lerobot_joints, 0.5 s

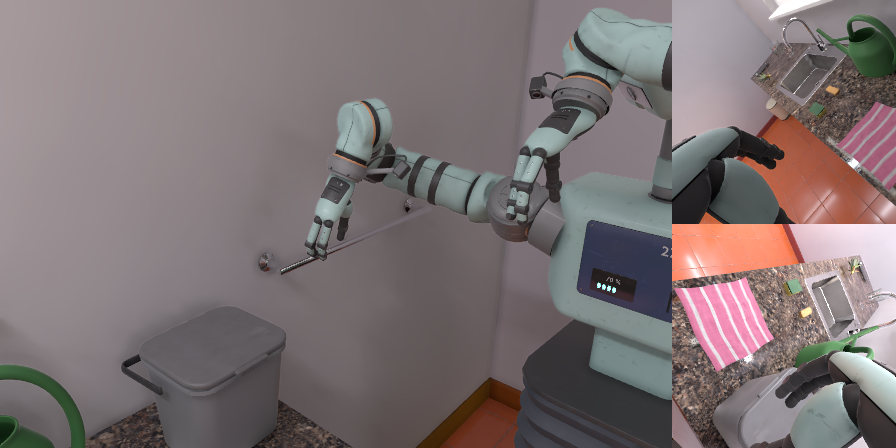R joints 47 94 -14 117 132 -122 63, 366 -389 1298, -20 -28 -94, 95 17 -26, 44, tips 13 11 105, 18 68 105, 3 69 105. L joints 134 36 -71 94 -121 119 -131, 337 -63 1438, 0 0 -100, -100 0 0, 81, tips 13 10 103, 18 -89 104, 3 -89 105. Torso joints 391. Camera 937 212 1635, -65 -67 -34, -72 70 0
{"right_j1.pos": 46.8, "right_j2.pos": 94.0, "right_j3.pos": -13.9, "right_j4.pos": 117.1, "right_j5.pos": 131.8, "right_j6.pos": -121.6, "right_j7.pos": 62.7, "right_grip.pos": 55, "right_thumb_x.pos": 12.8, "right_thumb_y.pos": 11.2, "right_thumb_z.pos": 104.7, "right_index_x.pos": 17.7, "right_index_y.pos": 67.7, "right_index_z.pos": 105.2, "right_middle_x.pos": 3.5, "right_middle_y.pos": 68.8, "right_middle_z.pos": 105.4, "left_j1.pos": 134.2, "left_j2.pos": 35.6, "left_j3.pos": -71.1, "left_j4.pos": 94.3, "left_j5.pos": -120.9, "left_j6.pos": 119.3, "left_j7.pos": -131.3, "left_grip.pos": 100, "left_thumb_x.pos": 12.7, "left_thumb_y.pos": 10.3, "left_thumb_z.pos": 103.3, "left_index_x.pos": 17.8, "left_index_y.pos": -89.0, "left_index_z.pos": 104.3, "left_middle_x.pos": 3.4, "left_middle_y.pos": -89.5, "left_middle_z.pos": 105.3, "t1.pos": 391.2}

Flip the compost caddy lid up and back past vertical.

{"right_j1.pos": 60.7, "right_j2.pos": 77.5, "right_j3.pos": -37.6, "right_j4.pos": 112.5, "right_j5.pos": 127.9, "right_j6.pos": -138.4, "right_j7.pos": 63.5, "right_grip.pos": 52, "right_thumb_x.pos": 12.2, "right_thumb_y.pos": 12.3, "right_thumb_z.pos": 104.1, "right_index_x.pos": 17.7, "right_index_y.pos": 67.0, "right_index_z.pos": 104.9, "right_middle_x.pos": 3.5, "right_middle_y.pos": 67.1, "right_middle_z.pos": 105.0, "left_j1.pos": 134.3, "left_j2.pos": 35.7, "left_j3.pos": -71.1, "left_j4.pos": 94.5, "left_j5.pos": -120.9, "left_j6.pos": 119.4, "left_j7.pos": -131.2, "left_grip.pos": 100, "left_thumb_x.pos": 12.7, "left_thumb_y.pos": 10.3, "left_thumb_z.pos": 103.3, "left_index_x.pos": 17.8, "left_index_y.pos": -89.0, "left_index_z.pos": 104.3, "left_middle_x.pos": 3.4, "left_middle_y.pos": -89.5, "left_middle_z.pos": 105.3, "t1.pos": 391.1}
